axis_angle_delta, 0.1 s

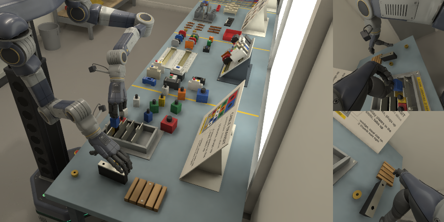R 480 -314 98, -1 -9 -100, 100 -10 0, 96, tips 15 -36 106, 21 130 107, 4 130 108, -12 131 105, -31 124 85. L 388 -90 138, 1 -3 -100, -39 92 -3, 6, tips 14 -37 124, 23 -59 125, 6 -56 125, -10 -43 57, -22 -42 52. Base. Camera 877 -953 960, -22 74 -63, 95 32 5

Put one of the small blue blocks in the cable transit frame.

right position: 0.0 0.0 0.0; thumb: 0.0 0.1 0.1; index: 0.0 0.0 0.0; middle: 0.0 0.0 0.0; ring: 0.0 0.0 0.0; little: 0.0 0.1 -0.1
left position: 0.0 0.0 -1.6; gripper: 0.0; thumb: 0.1 -0.7 -0.2; index: -0.1 0.5 -0.1; middle: 0.0 0.2 -0.1; ring: 0.0 0.0 0.0; little: 0.0 0.0 0.0
base: 0.0 0.0 0.0
